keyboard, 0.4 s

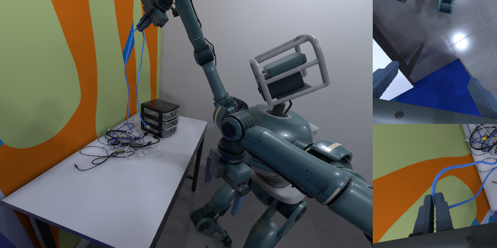R -193 -21 841, -67 65 37, 54 76 -35, 5. L 134 378 363, 0 100 0, 48 0 -88, 110. Camera 618, 4 43 90, 100 -10 0

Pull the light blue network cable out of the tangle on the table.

R> x1
